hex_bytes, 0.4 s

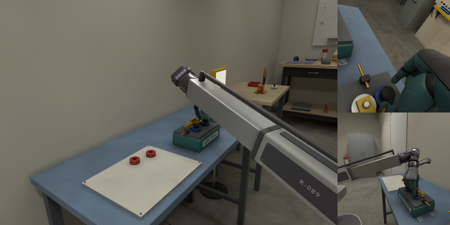R 160 341 993, 0 98 18, 100 -1 2, 17, tips 15 23 121, 16 75 123, 6 35 82, -8 30 74, -18 31 66. Base. Camera 1255, -1 31 95, 100 2 0

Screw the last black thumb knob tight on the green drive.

77F85C55085A7454D1D488008008008037E080080280881E8008008007FA803812800800800
